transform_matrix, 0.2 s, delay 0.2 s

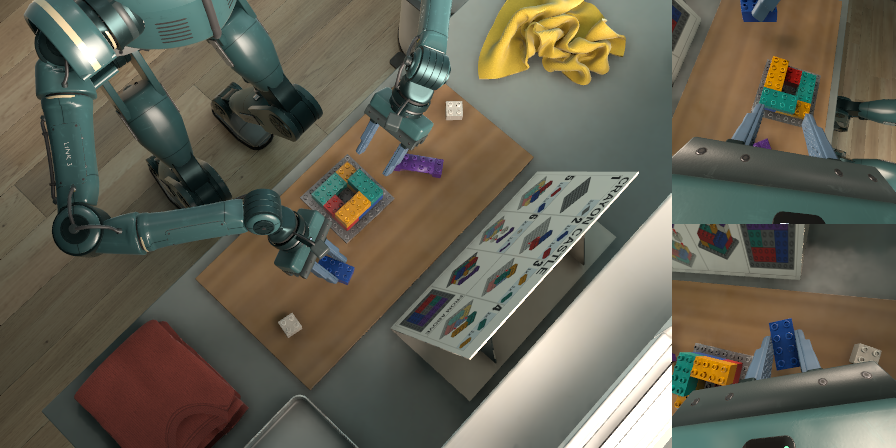R 594 -117 76, 55 25 -80, 41 -91 0, 30. L 498 75 102, 6 -62 -79, -100 -9 -1, 54. Base. Camera 951 -405 1711, -24 20 -95, 68 74 -2
right matrix: 0.729 0.412 0.547 0.594 0.330 -0.911 0.248 -0.117 0.600 0.000 -0.800 0.076; gripper: 0.030
left matrix: 0.068 -0.996 0.061 0.498 -0.783 -0.091 -0.616 0.075 0.619 -0.006 -0.786 0.102; gripper: 0.054
base: 0.000 0.000 0.000

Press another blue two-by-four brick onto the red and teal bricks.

right matrix: 0.787 0.197 0.584 0.527 0.158 -0.980 0.118 -0.063 0.596 -0.001 -0.803 0.097; gripper: 0.020
left matrix: 0.196 -0.972 0.133 0.469 -0.786 -0.237 -0.571 0.167 0.586 0.007 -0.810 0.087
